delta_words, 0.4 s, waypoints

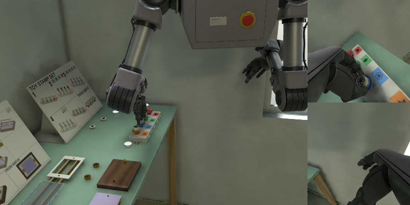R 404 527 1487, -57 82 10, 20 1 98, 96, tips 15 -12 123, 26 105 124, 5 106 125, -16 106 122, -40 102 103. L -92 697 1437, 0 100 0, -38 0 -93, 20, tips 15 -28 124, 22 -64 125, 5 -61 125, -12 -43 55, -28 -40 51. Base. Camera 759, -2 39 92, 100 4 0

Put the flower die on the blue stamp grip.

R right 0 L down 3 near 1 tipaway 0 close 2t500501500i500500500m500500500r500501501l500500500 B500500500
